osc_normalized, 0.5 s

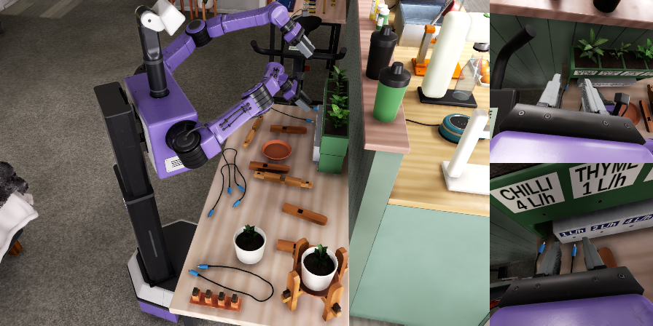R 673 -16 91, 59 -44 -68, -61 -79 -2, 42. L 724 84 287, 51 -53 -68, -72 -69 0, 42. Base. Camera -194 -1201 1086, 32 66 -68, 90 -44 -1

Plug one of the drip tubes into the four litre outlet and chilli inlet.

[0.020, 0.005, -0.041, -0.002, 0.013, -0.053, 0.10, 0.000, 0.000, 0.000, 0.000, 0.000, 0.000, 0.10, 0.000, 0.000, 0.000]
